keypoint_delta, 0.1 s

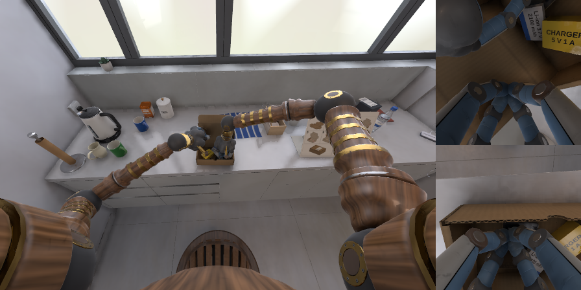R 33 792 533, -8 100 -3, -70 -3 71, 0, tips 0 -8 179, 10 0 180, 0 9 179, -10 0 179. L -86 681 604, 34 64 69, 4 72 -69, 4, tips 0 12 179, 11 0 180, 1 -12 179, -10 0 180. Base. Head 0 52. Camera 828, 0 78 62, 100 0 0

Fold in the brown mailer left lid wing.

R500515498501500500501500500t500527481i459501469m499462469r538500471 L476503499523496489528503483t500495497i495500497m501506497r506499497 B500500500
